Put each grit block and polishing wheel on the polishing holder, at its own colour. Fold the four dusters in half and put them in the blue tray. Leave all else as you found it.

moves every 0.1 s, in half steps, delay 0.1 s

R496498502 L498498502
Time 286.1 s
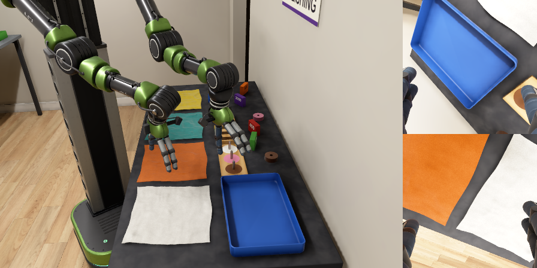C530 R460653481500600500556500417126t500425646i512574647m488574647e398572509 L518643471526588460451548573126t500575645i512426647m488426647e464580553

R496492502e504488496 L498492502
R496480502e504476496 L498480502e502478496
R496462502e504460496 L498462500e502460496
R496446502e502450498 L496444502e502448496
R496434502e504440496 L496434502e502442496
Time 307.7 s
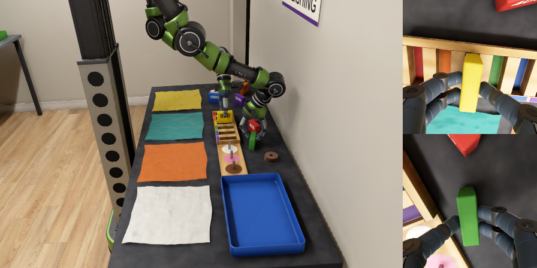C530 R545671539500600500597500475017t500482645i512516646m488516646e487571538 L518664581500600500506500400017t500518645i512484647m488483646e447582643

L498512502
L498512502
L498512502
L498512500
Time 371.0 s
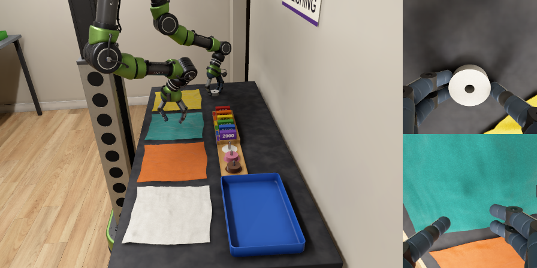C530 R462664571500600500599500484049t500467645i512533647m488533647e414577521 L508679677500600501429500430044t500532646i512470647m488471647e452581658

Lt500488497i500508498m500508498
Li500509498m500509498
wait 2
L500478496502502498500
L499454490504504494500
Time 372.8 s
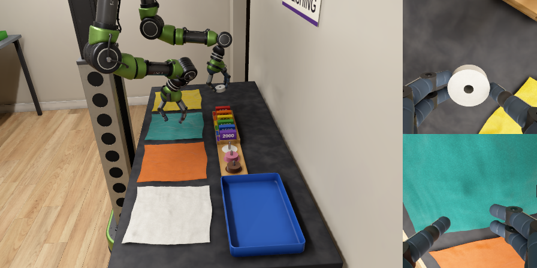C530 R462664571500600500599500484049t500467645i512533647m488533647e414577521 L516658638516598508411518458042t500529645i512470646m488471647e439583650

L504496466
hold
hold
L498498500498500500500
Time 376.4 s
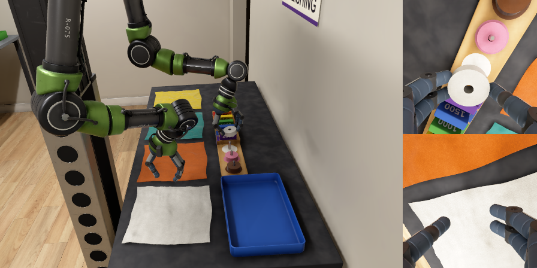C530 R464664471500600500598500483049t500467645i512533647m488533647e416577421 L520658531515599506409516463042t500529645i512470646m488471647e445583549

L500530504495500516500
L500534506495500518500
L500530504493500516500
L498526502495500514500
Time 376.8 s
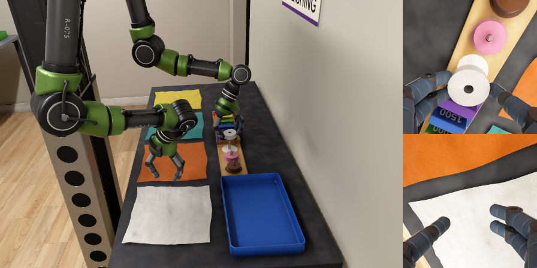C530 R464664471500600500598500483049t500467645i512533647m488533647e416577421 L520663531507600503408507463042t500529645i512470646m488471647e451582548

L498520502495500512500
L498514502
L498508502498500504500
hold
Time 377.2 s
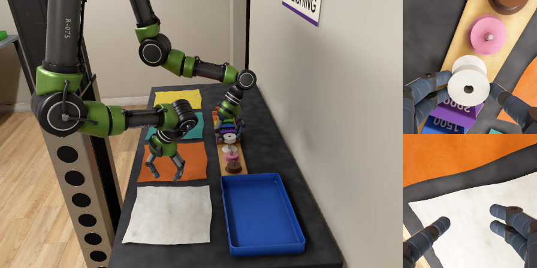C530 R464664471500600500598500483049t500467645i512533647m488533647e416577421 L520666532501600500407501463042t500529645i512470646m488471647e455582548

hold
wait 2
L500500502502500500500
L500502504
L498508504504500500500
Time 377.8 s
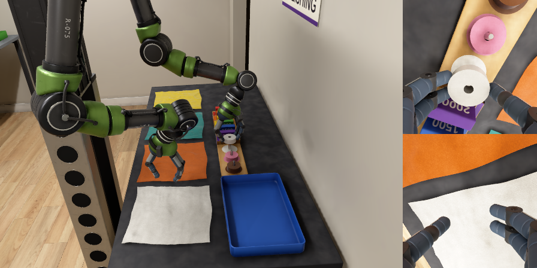C530 R464664471500600500598500483049t500467645i512533647m488533647e416577421 L520667532500600500407500463042t500529645i512470646m488471647e456581548

L498510502
L498512500
L498512500
L498514500
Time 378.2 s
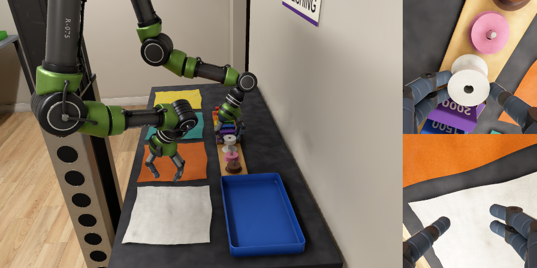C530 R464664471500600500598500483049t500467645i512533647m488533647e416577421 L520668532500600502407501463042t500529645i512470646m488471647e457581548

L498514500
L498512500
L496512500
L498512500
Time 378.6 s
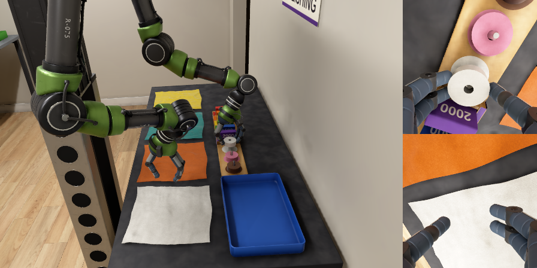C530 R464664471500600500598500483049t500467645i512533647m488533647e416577421 L520671532500600502407501463042t500529645i512470646m488471647e458581548

L498512500
L498512500
L498512500
L500512500
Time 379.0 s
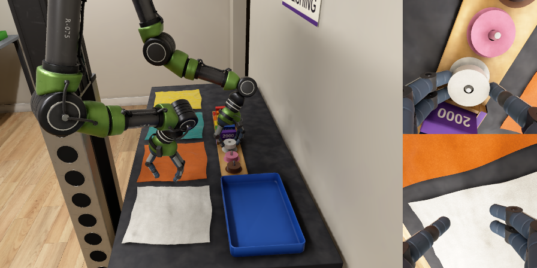C530 R464664471500600500598500483049t500467645i512533647m488533647e416577421 L520673532500600502407501463042t500529645i512470646m488471647e459581548

L498512500
L498512502
L498512502
L498512502
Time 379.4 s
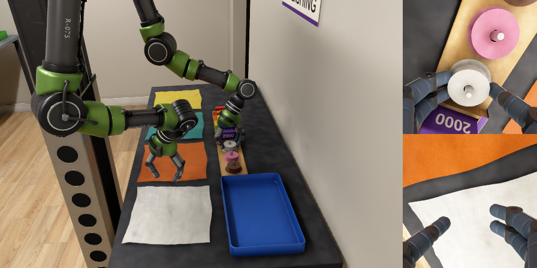C530 R464664471500600500598500483049t500467645i512533647m488533647e416577421 L520675532500600502407501463042t500529645i512470646m488471647e460581548

L498508500
hold
hold
Lt500490498i500509498m500510497
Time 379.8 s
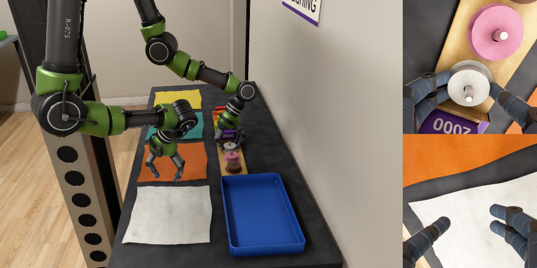C530 R464664471500600500598500483049t500467645i512533647m488533647e416577421 L520677532500600502407501463042t500529645i512470646m488471647e461580547

hold
hold
Rt500502500i500499500m500498500 L498498500t500495499i500505499m500505499
Rt500506499i500495499m500495499 L498494500t500499500i500499500m500500501
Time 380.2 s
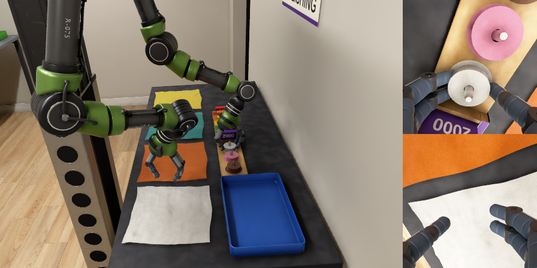C530 R464664471500600500598500483049t500467645i512533647m488533647e416577421 L520677532500600502407501463042t500530645i512471646m488471646e461580547

R498500506500498500500t500502500i500498500m500498500 L498480500500500496500t500501500i500498500m500498500
R499502514500496500500t500506499i500495499m500495499 L496464500501500492500t500502500i500497500m500497500
R500504524500492500500t500498501i500500501m500501501 L494442500503500484500t500504500i500496500m500496500
R500506530500490500500 L486426501506502476500t500499500i500501500m500501500
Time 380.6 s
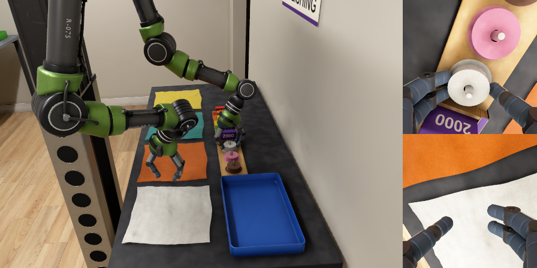C530 R464665472500600500599500484041t500471645i512529646m488529646e418578421 L520673532503600502407503463046t500532645i512468646m488469647e455582548

R500508532500490500500 L466424506508506475500t500499500
R500508534500490500500i500501500m500501500 L441434510506510478500t500496500i500503500m500504500
R500508534500490500500 L421454512503514486500t500500501m500501500
R501508536500490500500 L409474515503516492500t500501500
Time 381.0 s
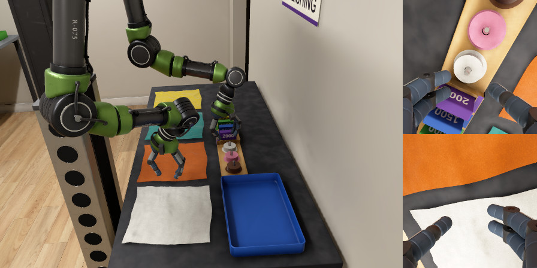C530 R465666477499600500599501490045t500469646i512530647m488530647e423579422 L514662533516599505407516466044t500531645i512469646m488470647e437583551

R501506536500490498500 L403490517502518498500t500501500
R501508536500488500500 L401500517500518500500
R502508534500488500500 L401506517500518502500
R500510534500490500500 L401510515500518504500
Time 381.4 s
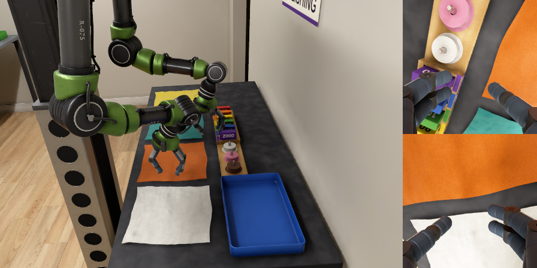C530 R465667483500600500600500496045t500468646i512531647m488531647e429581425 L499660536518598504405518476045t500531645i512469646m488470647e421581553

R500512532500490500500 L401514515500518506500
R500516532500490500500 L403516515499518508500
R502518530502492500500 L405522515499518510500
R500522526502492500500 L407528515499516512500
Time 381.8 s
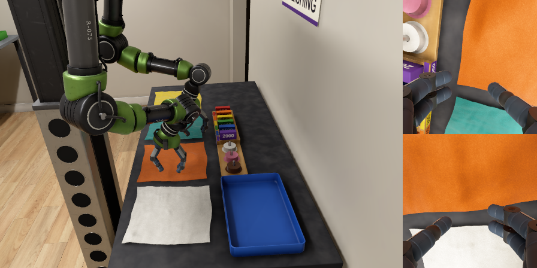C530 R465670489500600500600500502045t500468646i512531647m488531647e433582428 L482662538515599502402515486045t500531645i512470646m488470647e409578556

R500526522 L413538514499514514500
R501528516 L421548510499512516500
R499528510 L439556506499508516500
R499526508 L458560501499504516500
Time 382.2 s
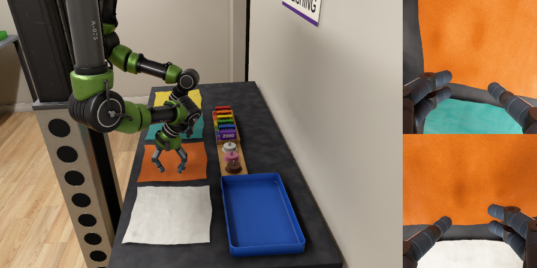C530 R466674493500600500600500505045t500468646i512531647m488531647e436582431 L468669541507600500400507494045t500531645i512470646m488470647e405576557

R500522504 L476554498499502512500
R500516504 L484542499499500508500
L492526499
hold
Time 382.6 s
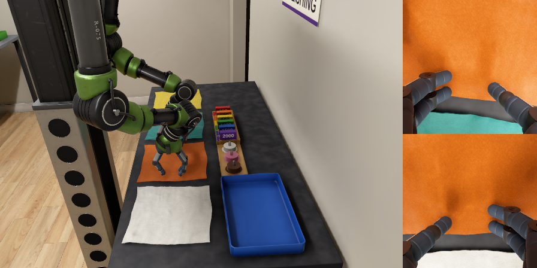C530 R466678493500600500600500505045t500468646i512531647m488531647e437583433 L463677541501600500400501495045t500531645i512470646m488470647e408578556

hold
hold
hold
R500502498498500498500
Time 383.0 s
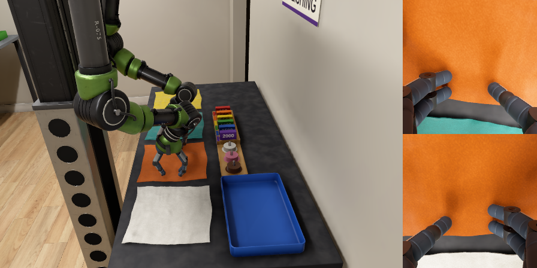C530 R465678494500600500600500505045t500468646i512531647m488531647e437583433 L463678541501600500400501495045t500531645i512470646m488470647e408578556

R500504500498500496500 L498502500500500498500
R500504500 L498504500
R498504500 L498506500
R498506500
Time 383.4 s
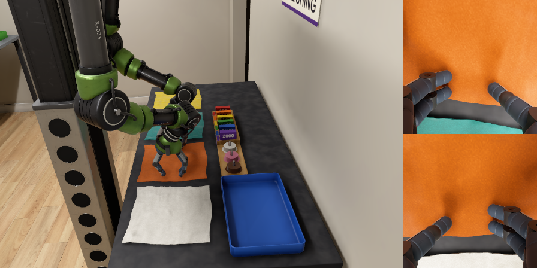C530 R466678494501600500600499505045t500468646i512531647m488531647e437583433 L463679541501600500400501495045t500531645i512470646m488470647e408578556

R498506500 L500506498
R500506500 L500506498
R500506500 L500506498
R500506498
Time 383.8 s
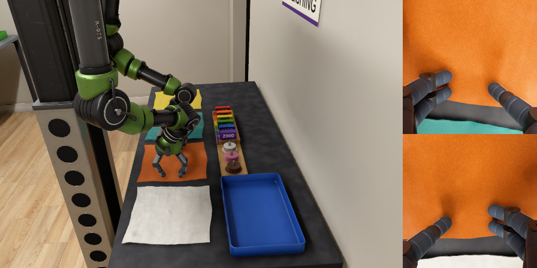C530 R465679494501600500600499505045t500468646i512531647m488531647e438583433 L463679541501600500400501495045t500531645i512470646m488470647e409578556

R500506498
hold
R500504498 L500504498
Rt500503499i500497499m500497499 Lt500497500i500503500m500503500
Rt500511497i500491498m500491498 Lt500489497i500509498m500509498
Rt500519495i500486497m500486497 Lt500481495i500514497m500515497
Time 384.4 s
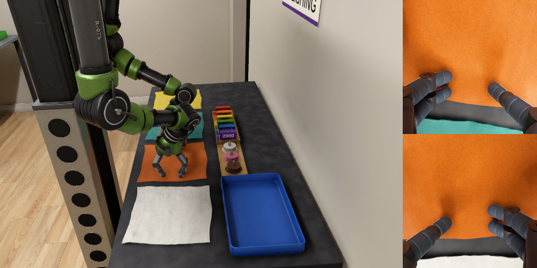C530 R465680494501600500600499505041t500470645i512528646m488529646e438583433 L463679541501600500400501495042t500530645i512472646m488470646e409578556

Rt500520494i500486496m500485496 L500502500t500480494i500514496m500517496
Rt500519494i500484496m500482496 L498502500t500482494i500514496m500518495
R498502500t500509498i500491498m500489498 Lt500511504i500493502m500494502
R498502500t500500502i500497501m500496501 L498502500i500489504
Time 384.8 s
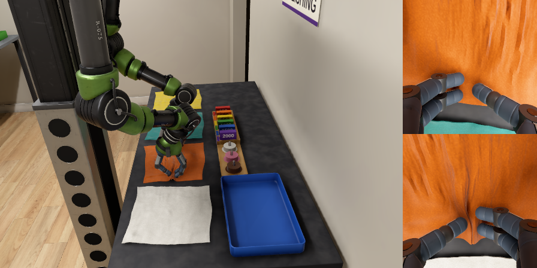C530 R466680493501600500600499505002t500492638i512511642m488512642e438583433 L463680541501600500400501495007t500510640i512486643m488486643e409578556

R500498500t500497504i500500502 L498500500i500488504
R500498500t500498503i500500502m500500502 Lt500510503
Rt500501501i500498501m500498501 Lt500508502i500495501m500493502
Rt500503500i500497500m500497500 Lt500508502m500494502
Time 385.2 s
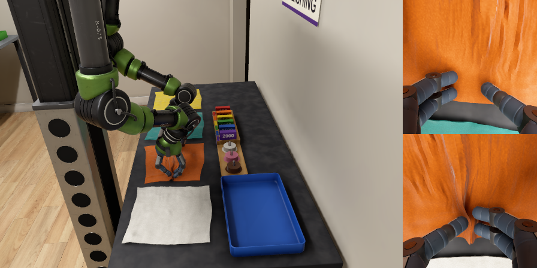C530 R466680493502600500600498505005t500490642i512512644m488512644e438583433 L463680541501600500400501495029t500523644i512476646m488477646e409578556

Rt500504499i500496499m500496499 L498502500t500509502i500496501m500494502
Rt500501500i500498500m500498500
Rt500499501i500500501m500500501 Lt500508502i500497501m500494501
Rt500497502i500502502m500501501 Lt500507502i500499501m500494501
Lt500507502i500499500
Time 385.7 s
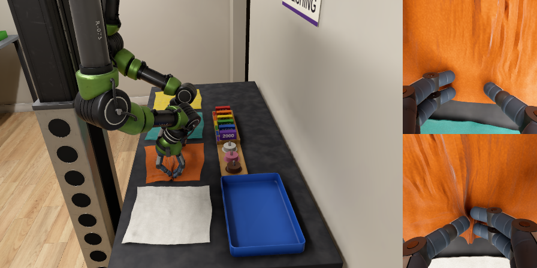C530 R466680494502600500600498505002t500491642i512509644m488510645e438583433 L463679541501600500400501495035t500526645i512473647m488474647e409578556

Rt500497502m500501501 Lt500507502
Ri500502501
Rt500502500i500499500m500499500 Lt500497501i500505500m500504500
R498502498t500512495i500491497m500491497 Lt500495500m500506500
R498504498t500521489i500484493m500484493 Lt500494500i500506500
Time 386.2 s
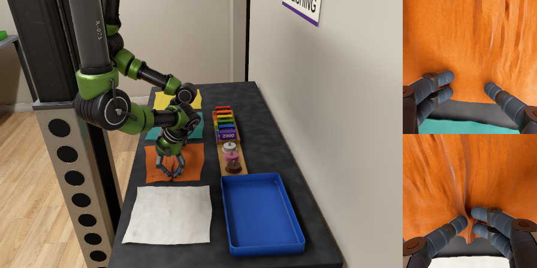C530 R466680494502600500600498505004t500489644i512510645m488510645e438583433 L464679541501600500400501495037t500526646i512473647m488472647e409578556

Rt500523486i500481491m500480491 Lt500494499i500506499m500507499
Lt500499499i500506499m500507499
R498504498 Li500506499m500507499
Li500505500m500506500
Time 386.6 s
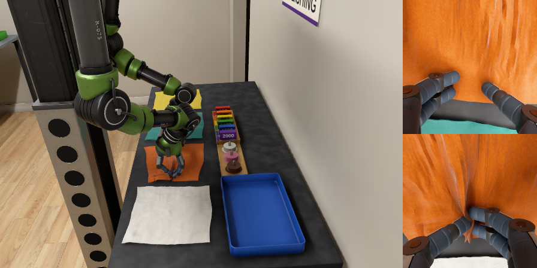C530 R466680494502600500600498505000t500494642i512507644m488507644e438583433 L463679541501600500400501495028t500523646i512481646m488476647e408578556

R498504498 Li500504500
Lt500500501i500504501m500506500
Li500504500m500506499
Li500505500m500501499
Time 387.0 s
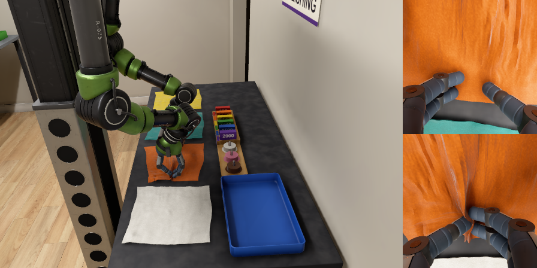C530 R466680494502600500600498505000t500494642i512507644m488507644e438583433 L464679541502600500400502495025t500524646i512485647m488479647e408578556

R498506498 Li500505500
R498504498 Lt500501500i500505500
Li500505500
Li500505500
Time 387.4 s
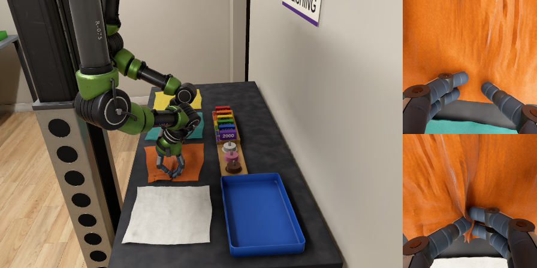C530 R466680494502600500600498505000t500494642i512507644m488507644e438583434 L463679541501600500400501495020t500523645i512491647m488480646e409578556

Li500505500
Li500506500
Li500506499
Lt500492498i500507497m500505499
R498506498 Lt500481493i500515492m500513496
Lt500471487i500521488m500521492
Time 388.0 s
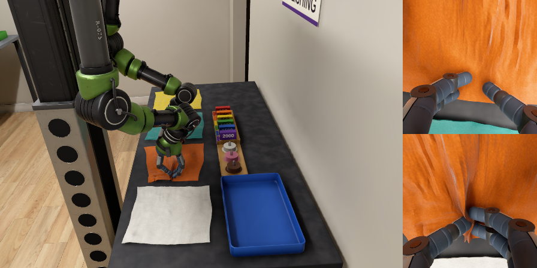C530 R466680494502600500600498505000t500494642i512507644m488507644e438583433 L463679541501600499400501495016t500522645i512497646m488482646e408578556

R498504498 Lt500475488i500518490m500520492
Li500515492m500514494
L500502500t500487494i500515492m500508497
Lt500513507i500493504m500489507
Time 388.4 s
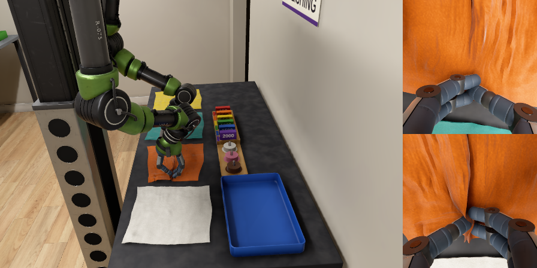C530 R466680494502600500600498505000t500494642i512507644m488507644e438583433 L463680541501600500400501495000t500505638i512505642m488498640e409578556

R500500500 L500500500t500508507i500495504m500493507
Lt500506505m500495505
Lt500502503m500499502
Lt500499502m500502501
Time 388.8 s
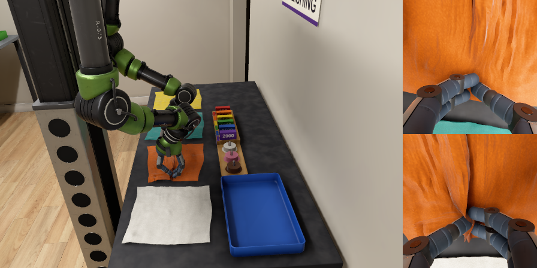C530 R466680494502600500600498505000t500494642i512507644m488507644e438583434 L463680541501600500400501495000t500510644i512502645m488494645e409578556

Lm500502501
L498498498t500498501
L498492500t500497501m500504501
L500486498t500506500i500487500m500491500
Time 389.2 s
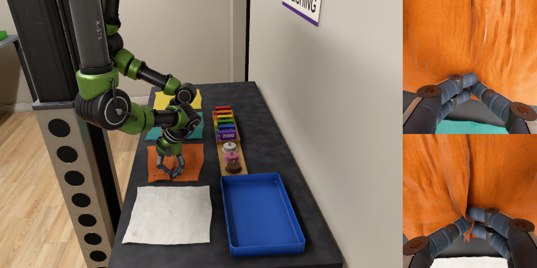C530 R466680494502600500600498505000t500494642i512506644m488507644e438583434 L463679541501600500400501495000t500508645i512500647m488496647e408578556

L504484496t500515500i500478500m500482500
L507486492t500520500i500474500m500475499
L507492492t500527500i500473500m500472500
Lt500522500i500476500m500477500
